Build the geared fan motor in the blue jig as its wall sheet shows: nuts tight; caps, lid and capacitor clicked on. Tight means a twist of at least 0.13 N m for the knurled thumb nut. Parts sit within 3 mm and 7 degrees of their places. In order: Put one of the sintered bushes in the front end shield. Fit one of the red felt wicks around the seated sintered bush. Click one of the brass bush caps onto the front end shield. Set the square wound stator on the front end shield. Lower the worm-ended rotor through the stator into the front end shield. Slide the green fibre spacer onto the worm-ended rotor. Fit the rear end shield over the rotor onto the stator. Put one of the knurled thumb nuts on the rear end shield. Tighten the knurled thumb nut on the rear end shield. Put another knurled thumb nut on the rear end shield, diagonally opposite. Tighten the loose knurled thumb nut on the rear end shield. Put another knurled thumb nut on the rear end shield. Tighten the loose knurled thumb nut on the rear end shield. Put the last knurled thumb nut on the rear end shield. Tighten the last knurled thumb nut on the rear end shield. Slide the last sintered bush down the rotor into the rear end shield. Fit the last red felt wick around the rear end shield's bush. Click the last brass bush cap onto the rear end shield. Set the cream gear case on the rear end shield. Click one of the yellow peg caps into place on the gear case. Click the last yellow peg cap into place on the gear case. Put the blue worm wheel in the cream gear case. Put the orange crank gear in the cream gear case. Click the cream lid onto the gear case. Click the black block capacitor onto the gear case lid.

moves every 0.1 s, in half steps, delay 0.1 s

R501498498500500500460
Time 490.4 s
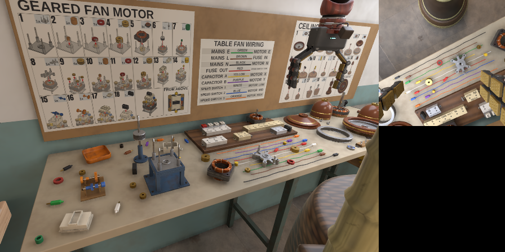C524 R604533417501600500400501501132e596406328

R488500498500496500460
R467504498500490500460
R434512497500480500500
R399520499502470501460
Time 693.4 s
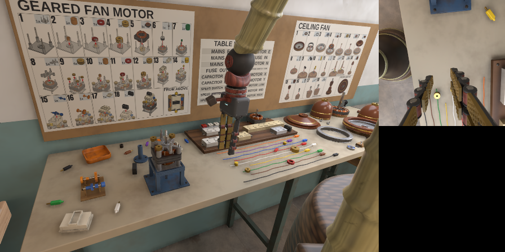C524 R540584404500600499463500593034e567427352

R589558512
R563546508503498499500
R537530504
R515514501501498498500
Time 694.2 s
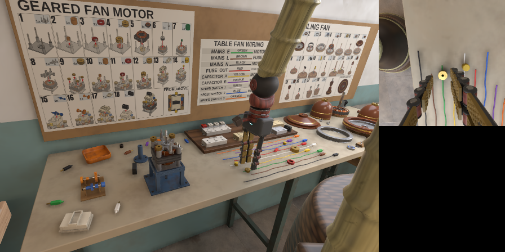C524 R560599407500600500459500591034e574435362

hold
hold
R500498500
hold
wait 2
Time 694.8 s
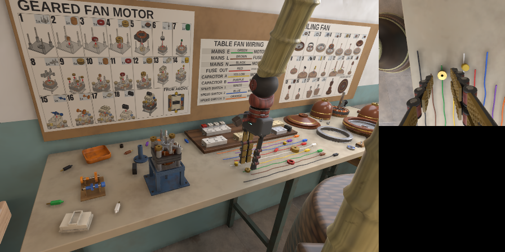C524 R559599408500600500459500591034e574436362

R501508498
R499518497
R498524499
R498520499
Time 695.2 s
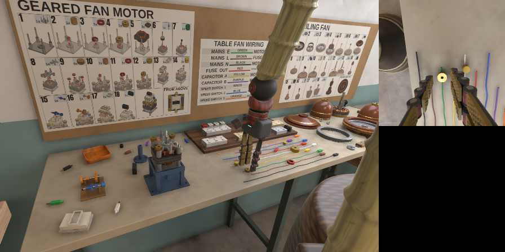C524 R559602408500600500459500591034e573437364

R501510498
hold
hold
R503498497502500501466
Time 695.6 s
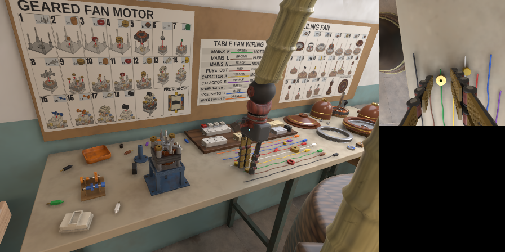C524 R559604408500600500459500591034e572439365

hold
hold
R501496498
hold
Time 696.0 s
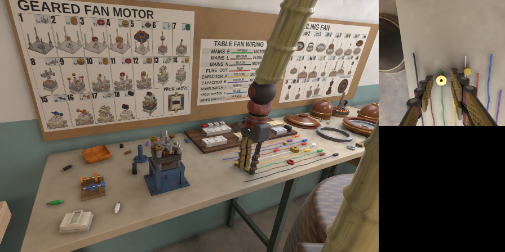C524 R559604408500600500459500591033e572439365

hold
hold
hold
hold
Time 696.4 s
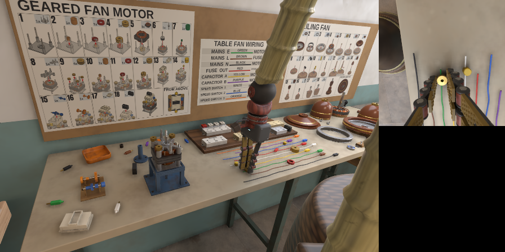C524 R559604408500600500459500591018e572439365

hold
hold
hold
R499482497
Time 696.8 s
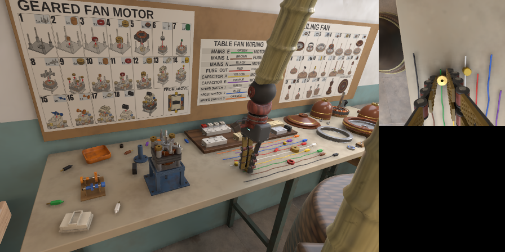C524 R559604408500600500459500591018e572439365

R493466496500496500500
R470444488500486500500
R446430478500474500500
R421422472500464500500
